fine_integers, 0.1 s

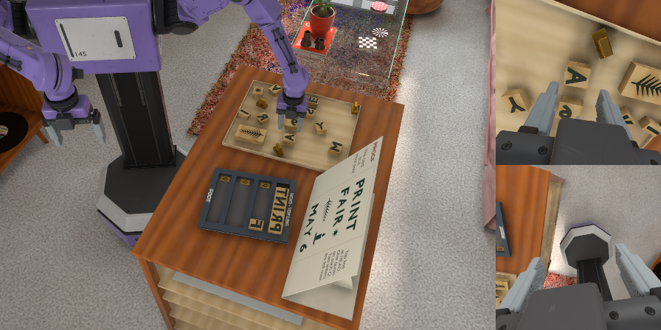R 489 -1 340, 0 0 -100, 0 -100 0, 94. L 247 573 78, 0 0 -100, -27 -96 0, 52. Base. Camera 1226 341 1156, -61 6 -79, 8 100 1
48902,-127,34019,-31412,17,-10,9400,24732,57262,7841,-31119,4234,-39,5192,0,0,0

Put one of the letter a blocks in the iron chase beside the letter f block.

48952,-77,34011,-31415,18,-8,9400,25340,57505,4421,-31126,4220,-37,5192,1,-3,3
